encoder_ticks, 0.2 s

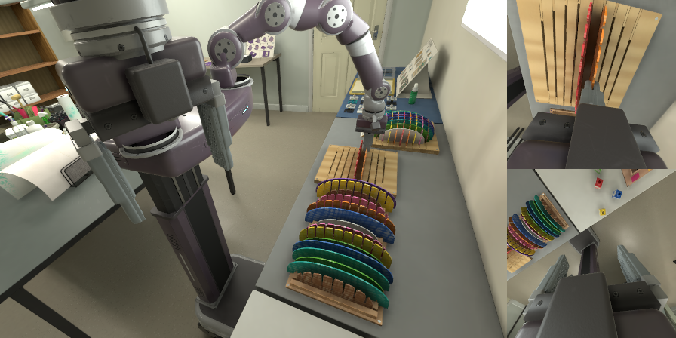R joints 36 -3 9 120 0 55 -10, 290 -352 477, 0 0 -100, -43 -90 0, 94. L joints 22 66 21 66 -3 27 66, 490 370 111, 0 2 -100, 100 -7 0, 2. Torso joints 944. Base. Camera 451 -490 613, -39 72 -58, 91 39 -13
2453,2012,2149,3413,2049,2668,1930,94,2302,2795,2284,2795,2018,2359,2802,2,944,0,0,2048

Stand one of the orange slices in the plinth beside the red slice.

2452,2013,2149,3412,2049,2669,1931,94,2304,2811,2281,2782,2023,2361,2795,0,944,0,0,2048
